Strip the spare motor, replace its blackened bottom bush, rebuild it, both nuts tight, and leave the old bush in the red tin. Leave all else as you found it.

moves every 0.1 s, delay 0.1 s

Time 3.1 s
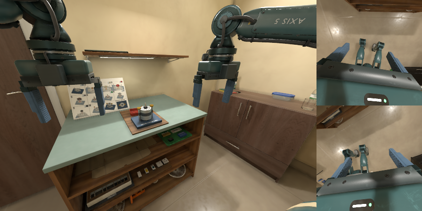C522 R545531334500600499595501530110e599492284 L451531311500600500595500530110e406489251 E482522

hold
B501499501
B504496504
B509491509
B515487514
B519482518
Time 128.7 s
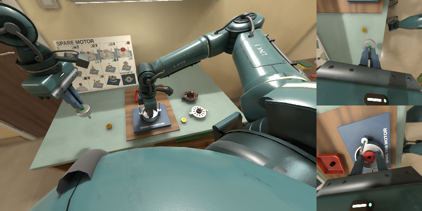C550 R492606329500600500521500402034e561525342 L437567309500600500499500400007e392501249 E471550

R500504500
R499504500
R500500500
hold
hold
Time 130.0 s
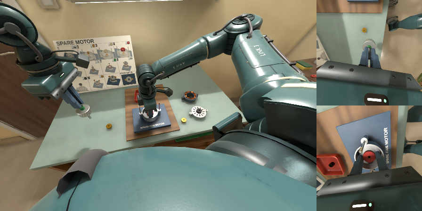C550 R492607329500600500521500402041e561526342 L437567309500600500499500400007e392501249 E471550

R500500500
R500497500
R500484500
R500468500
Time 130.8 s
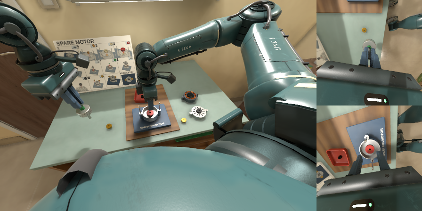C550 R493589330500600500522500402042e565520340 L437567310500600500499500400007e392501249 E471550

R540494526500500500540e542502486
R546500530500500500540
R548505531500500499540
R548511531500501499534
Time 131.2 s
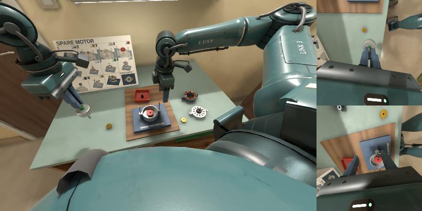C550 R510587341499600500522500402068e581520334 L437567309500600500499500400007e392501249 E471550

R546518530
R545524529500500499500
R543526528
R542527528
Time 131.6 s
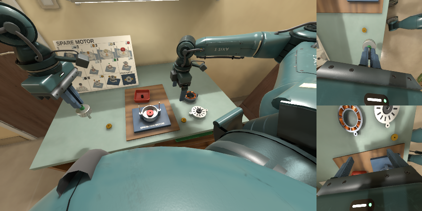C550 R529595353500600500521500402098e596528326 L437567309500600500499500400007e392501249 E471550

R542527527
R541526526
R532520521e508504492
R522514515e504500496
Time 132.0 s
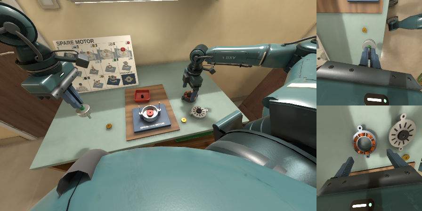C550 R546606365500600500521500402098e603533321 L437567309500600500499500400007e392501249 E471550

R511507507
hold
R500500500500500500500
hold
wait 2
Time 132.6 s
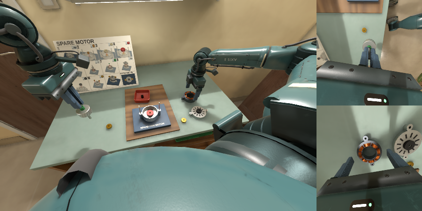C550 R550609367500600500521500402098e604534320 L437568309500600500499500400007e392501249 E471550

R500509500
R500519500
R500523499
R499519500
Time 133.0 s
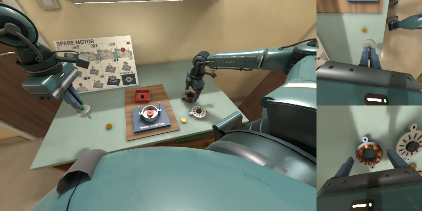C550 R550613367500600500521500402098e604534320 L437567310500600500499500400007e392501249 E471550

R500511500
hold
hold
R500499500500500500460
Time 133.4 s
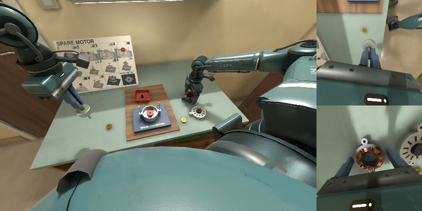C550 R550618367500600500521500402098e603535322 L437567309500600500499500400007e392501249 E471550

R500500500500500500460
R499500500500500500460
R500500500500500500460
R500500500500500500490
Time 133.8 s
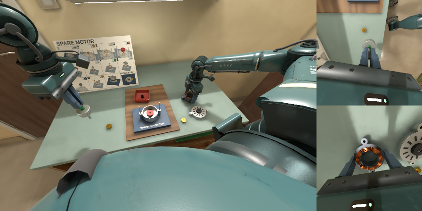C550 R550618367500600500521500402080e602535322 L437567310500600500499500400007e392501249 E471550

R500500500500500500490
R500500500500500500490
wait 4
R499485499
R497471498
R487460493
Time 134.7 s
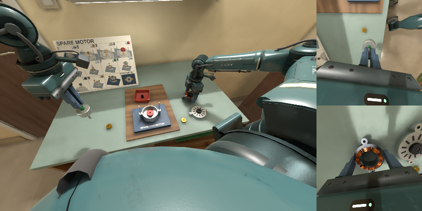C550 R550615367500600500521500402080e603535321 L437568309500600500499500400007e392501249 E471550

R477459485
R468464478
R462470475e490488509
R460474473e484485513
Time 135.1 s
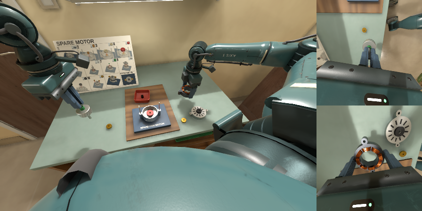C550 R540600360500600500521500402080e603532321 L437567309500600500499500400007e392501249 E471550

R460474473
R460475472
R459476472
R457481472
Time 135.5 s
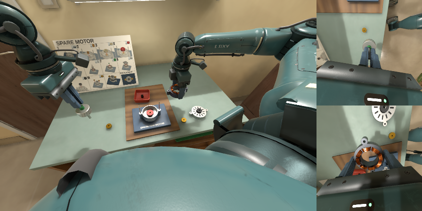C550 R523589349501600500521500402080e595526327 L437567309500600500499500400007e392501249 E471550

R456487471500501501500
R456493470e462485517
R457497471e459484515
R464498475
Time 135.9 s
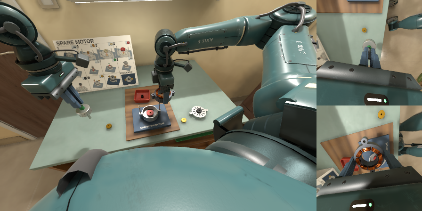C550 R505585337500600500520500402080e581520334 L437567309500600500499500400007e392501249 E471550

R473499481
R485498490
hold
hold
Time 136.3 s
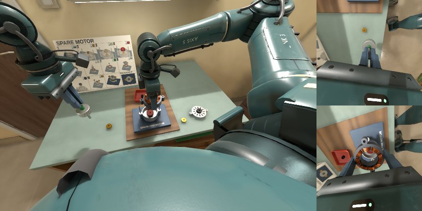C550 R495585330500600500520500402080e568517338 L437567309500600500499500400007e392501249 E471550

R501499500
hold
hold
hold
R493500498
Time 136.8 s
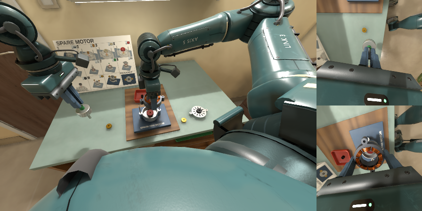C550 R495585330500600500520500402080e568517338 L437567309500600500499500400007e392501249 E471550

R488503497
R489504498
R495504499
R499504499
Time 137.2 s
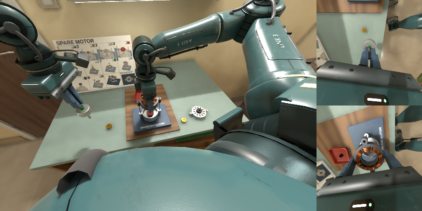C550 R492587329500600500520499402080e565517339 L437567309500600500499500400007e392501249 E471550

R500503499
R500501500
hold
hold
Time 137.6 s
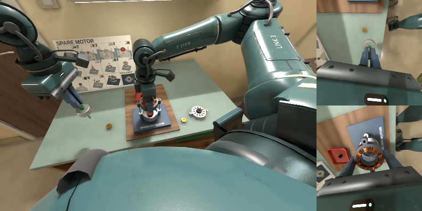C550 R491589329500600499520499402080e564518339 L437567309500600500499500400007e392501249 E471550

R500498500501500500500
hold
hold
R500509500
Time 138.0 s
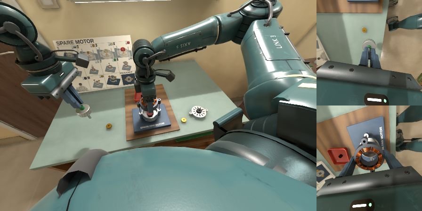C550 R491589329501600500521500402080e564518340 L437567309500600500499500400007e392501249 E471550

R500519500
R500525500
R500524500
R500518500
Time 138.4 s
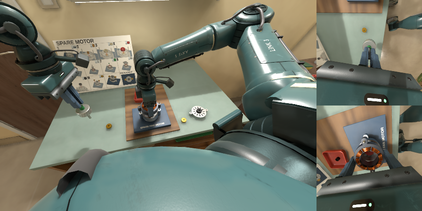C550 R491597329501600500521500402080e563521340 L437567309500600500499500400007e392501249 E471550

R500512500
R500505500
hold
hold
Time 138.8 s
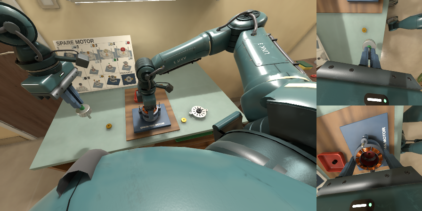C550 R491602329501600500521500402080e562524341 L437567310500600500499500400007e392501249 E471550

R500498500500500500500
hold
hold
hold
R500500500500500500518
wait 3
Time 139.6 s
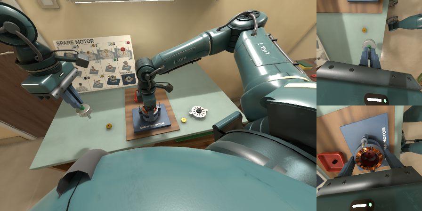C550 R491602329501600500521500402088e562524341 L437567310500600500499500400007e392501249 E471550

hold
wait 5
R500495500
R500483500
R501471500501500501500
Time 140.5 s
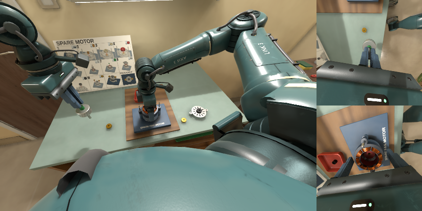C550 R492601329501600500521499402098e562524341 L437567309500600500499500400007e392501249 E471550

R504465500
R513469501500500500500 L505499502
R528480504 L518499507
R541492506 L533499512
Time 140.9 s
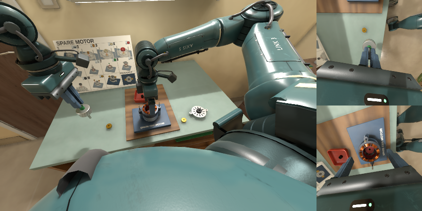C550 R493590329500600501521501402098e567519339 L437567310500600500499500400007e392501250 E471550

R549499507e551507481 L546499516
R552503507e552510476 L551499518
R552508507 L552500518
R551514507 L552499519
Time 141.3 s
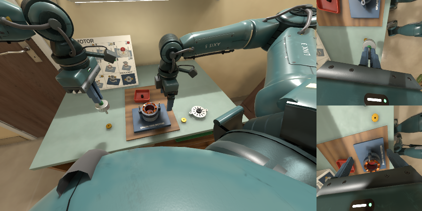C550 R512587332499600500521500402098e587522331 L454567316500600500499500400007e403500261 E471550

R549521507500499499500 L552499519
R547525507 L552499519
R546526506 L551500518
R546526506 L547503516
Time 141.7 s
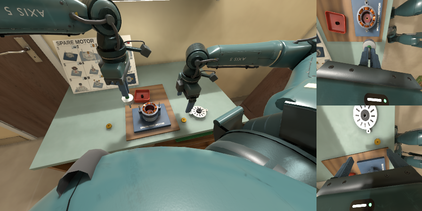C550 R533595335499600500522500402098e606532318 L476567323500600500499500400007e421501273 E471550

R545526506500500499500 L537510513
R540524506 L524519509
R529520504 L510531505
R518514502 L502535501
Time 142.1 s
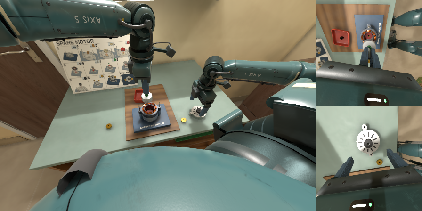C550 R551605338500600500522500402098e617539303 L492572329500600500499500400007e436505279 E471550

R508506501 L499529500
L500517500
L500507500
R500500500
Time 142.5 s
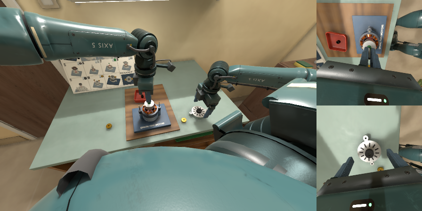C550 R556609338500600500522500402098e619540299 L493583329500600500499500400007e436511282 E471550

hold
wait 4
L500502500
L499504500
L500506500
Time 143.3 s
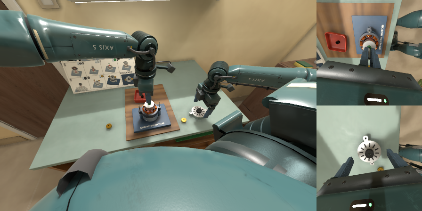C550 R556609338500600500522500402098e619540299 L493584329500600500499500400007e436511282 E471550

L500505500
L500503499
hold
hold
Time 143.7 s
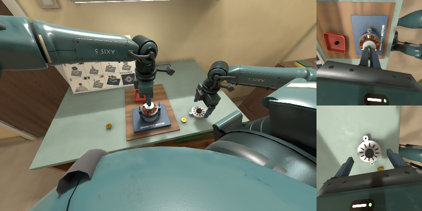C550 R556609338500600500522500402098e619540299 L493587329500600500499500400007e436512282 E471550

hold
R500511500 L500507501
R499521500 L500515500
R499524500 L500516500
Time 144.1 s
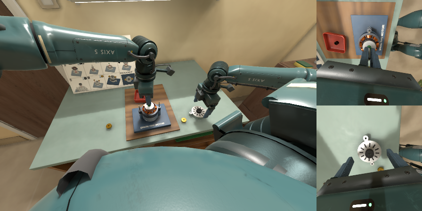C550 R556610338500600500522500402098e619540299 L492588329500600500499500400007e436512282 E471550

R499520500 L500511500
R500512499 L500505500
hold
hold
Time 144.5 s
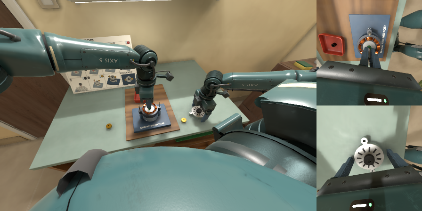C550 R556619338500600500522500402098e617540302 L493593329500600500499500400007e437515283 E471550

R500500500500500500460
R500500500500500500460
R500500500500500500460
R500500500500500500460
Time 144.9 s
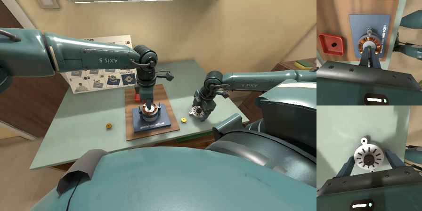C550 R556619338500600500522500402085e617540302 L493593329500600500499500400007e437515283 E471550

R500500500500500500460
R500500500500500500490
R500500500500500500490
R500500500500500500490
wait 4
L500499500
hold
hold
hold
L500500500500500500519
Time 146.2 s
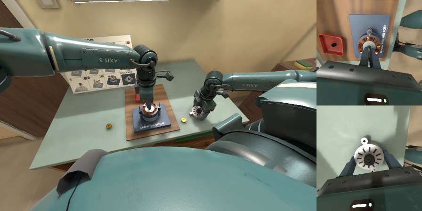C550 R556619338500600500522500402077e617540302 L493592329500600500499500400007e437515283 E471550

hold
hold
hold
hold
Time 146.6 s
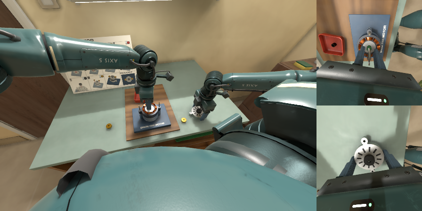C550 R556619338500600500522500402077e617540302 L493592329500600500499500400026e437515283 E471550

hold
R500494500
R499481500
R493467499 L500495500
R482459497 L500482500
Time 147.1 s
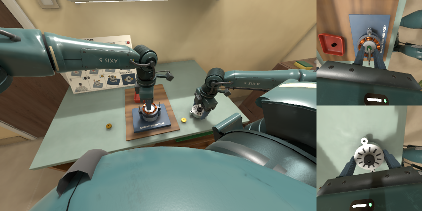C550 R556614338500600501522500402077e618540301 L493592329500600500499500400026e437515283 E471550

R471458494 L497472499
R462461493500501500500 L489471498
R457465492 L478478495500500500508
R456467492 L463489492
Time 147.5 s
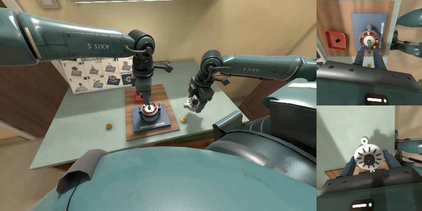C550 R545599336500600501521501402077e614537307 L491583329500600500499500400026e434510281 E471550

R455468492e469479536 L453500489
R454469491e463474535 L449511489
R453473491e458474533 L451520489
R450481491e453476531 L455528490
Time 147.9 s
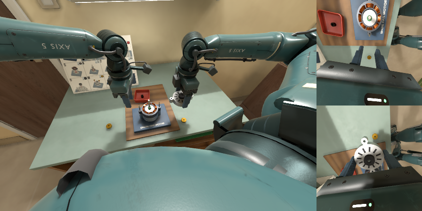C550 R527585333501600500521500402077e601529323 L473582325500600501499501400034e419507275 E471550

R451490491e452480527 L458534490
R458496492e459486520 L460537491
R471499494e471491512 L461537491
R486500497e486498506 L462538491
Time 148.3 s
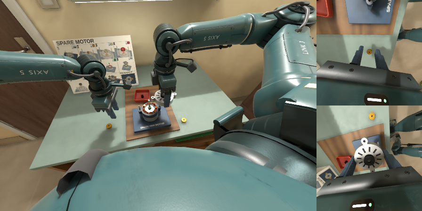C550 R507580329501600500521500402077e581520334 L455595321501600500499500400034e407512270 E471550

R496500500500500501500e497499501 L468536492
Re501499499 L479534495
L490526498500500501500
L497513500
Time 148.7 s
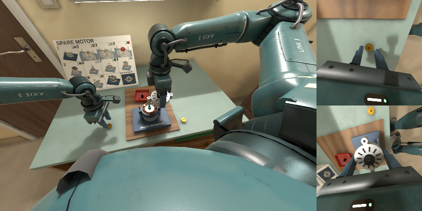C550 R503580328500600500521500402077e578519336 L442612318501600500499500400034e399520267 E471550

hold
hold
hold
hold
R489500501
